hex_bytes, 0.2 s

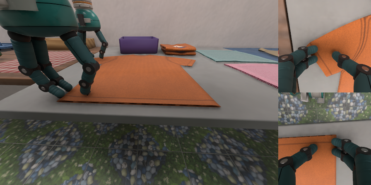R -130 94 156, 0 100 0, -100 0 6, 27, tips 0 -23 145, 12 22 146, -12 22 146. L -189 92 424, 0 100 0, 100 0 -5, 28, tips 0 24 146, 12 -22 146, -12 -22 146. Base. Head 11 34. Camera 116, 0 56 83, 100 0 0

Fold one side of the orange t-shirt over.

80080081C800800800C8180080080080080080080080080080080081D800800800C6B800800800800800800800800800800800800800800
